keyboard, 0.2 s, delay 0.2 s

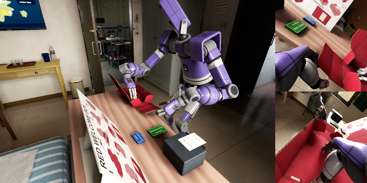R -53 479 941, 0 100 -3, 39 -2 -92, 96, tips 16 -8 123, 21 106 124, 4 106 125, -13 107 122. L 124 477 757, -60 46 65, 55 -35 76, 46, tips 15 -17 125, 24 -77 125, 6 -77 126, -10 -41 66. Base. Camera 1254, -1 43 90, 100 2 0

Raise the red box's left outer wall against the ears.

R> x1 middle -1 0 1 L> a2 r12 w1 k5 e6 j3
